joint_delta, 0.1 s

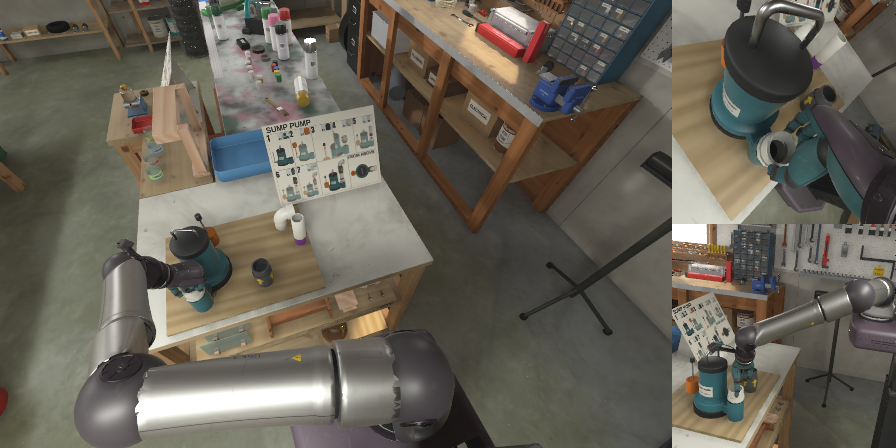R joints -74 83 -58 66 -141 -62 -83, 512 367 974, -2 19 -98, 39 -90 -19, 30, tips 15 17 124, 15 78 125, 6 45 63, -10 43 56, -22 42 51. Torso joints 887. Base. Camera 11 130 1765, 57 -22 -79, -36 -93 0

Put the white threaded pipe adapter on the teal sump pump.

R506505497486503478530485t501523495i502476495m500500500r500500500l500500500
